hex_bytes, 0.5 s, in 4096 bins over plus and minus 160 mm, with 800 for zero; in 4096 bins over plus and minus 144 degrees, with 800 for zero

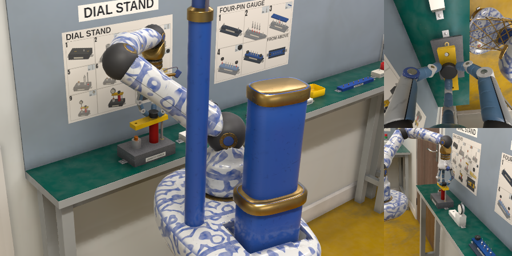R -110 742 1733, 0 100 0, 0 0 -100, 33, tips 0 -23 147, 23 13 147, -21 13 147. Base. Camera 895, 1 42 91, 100 -2 0

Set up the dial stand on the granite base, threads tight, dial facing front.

8077F87C47FD8015ACB288007A680582580F8037CA819802800800800
